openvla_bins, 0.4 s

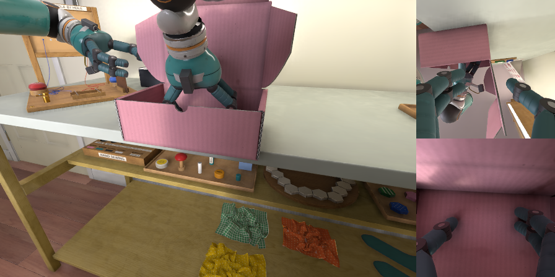R -9 -41 405, 14 61 78, 98 4 -20, 83, tips 0 -50 145, 12 50 146, -12 51 146. L -168 -171 444, 88 47 -10, 37 -54 76, 60, tips 0 39 145, 12 -38 147, -12 -38 147. Base. Head 17 25. Camera 937, 0 -90 -43

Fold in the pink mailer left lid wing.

128 129 128 128 128 128 171 128 128 128 128 128 128 128 128 128 139 142 94 127 128 128 122 128 128 128 128 128 128 128 128 128 128 128 128 128 128
